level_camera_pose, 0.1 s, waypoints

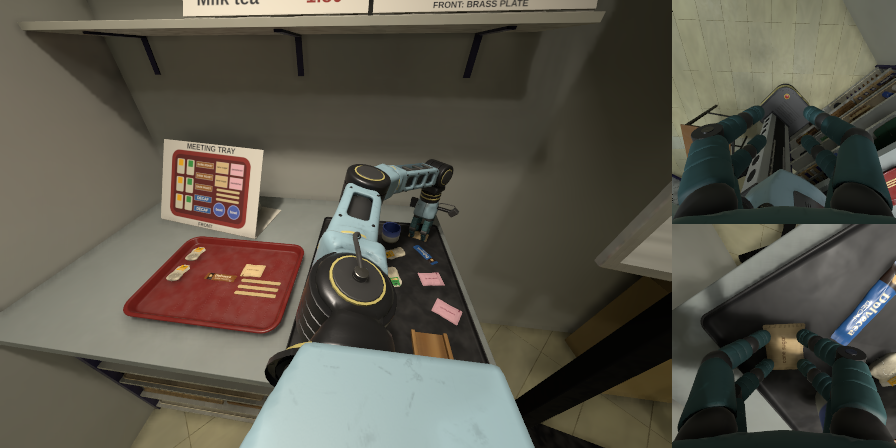R 293 494 611, 0 100 0, -57 0 -82, 26, tips 19 -21 131, 19 21 132, -19 23 131, -19 -20 132. L -247 244 -348, 0 100 0, -63 0 78, 40, tips 19 28 131, 19 -28 131, -19 -28 131, -19 28 131. Base. Head -83 37. Camera 1314, 0 60 80, 100 0 0
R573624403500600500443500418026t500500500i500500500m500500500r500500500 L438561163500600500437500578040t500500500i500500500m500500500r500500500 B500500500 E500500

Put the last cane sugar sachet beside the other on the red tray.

R573619403500600500444500417012t500504499i500490497m500496499r500508497 Li500500501m500500501r500500501 B499499500 E501500
